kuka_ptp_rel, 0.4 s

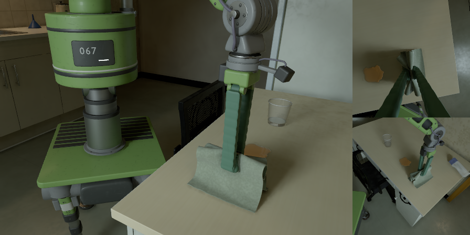R joints -25 77 52 0 52 -15, 739 313 819, 0 -1 -100, 65 -76 1, 6. Torso joints 103. Camera 1231 52 1157, -89 22 -39, 24 97 1

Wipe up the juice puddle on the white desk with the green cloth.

PTP_REL {A1 -6.12, A2 3.76, A3 -5.69, A4 0.01, A5 1.95, A6 6.10}
GRIP(4.2)
